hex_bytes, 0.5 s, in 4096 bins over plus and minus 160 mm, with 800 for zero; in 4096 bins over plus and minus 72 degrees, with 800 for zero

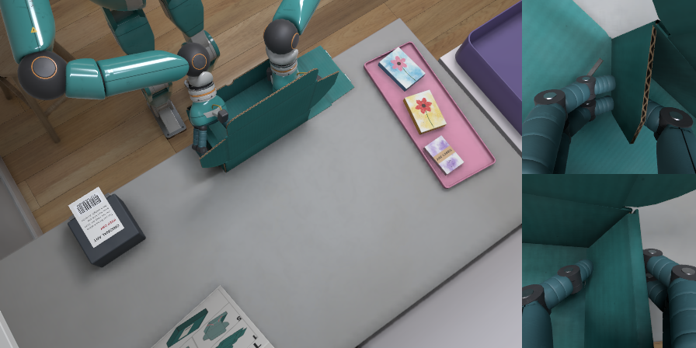R -82 1096 384, 22 69 -69, -78 -29 -55, 27, tips 0 -24 144, 12 20 146, -12 19 145. L 83 1111 508, 13 95 -28, -32 -22 -92, 0, tips 0 12 146, 12 -1 142, -12 -1 142. Base. Camera 1948, 1 96 29, 100 -1 0

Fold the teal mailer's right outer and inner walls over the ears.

7FF81180D800800800EF28008717DA8007797CE80079B7EA8047FC8078047FC800FFF800800800800800800800800800800800800
